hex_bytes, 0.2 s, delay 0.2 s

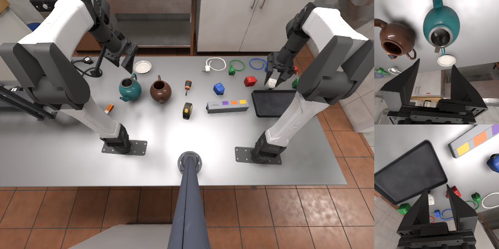R 375 487 430, -2 100 -3, -97 -1 26, 45. L -281 456 489, 17 94 29, -85 -1 53, 75. Camera 623, 0 91 42, 100 0 0

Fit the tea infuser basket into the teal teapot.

done
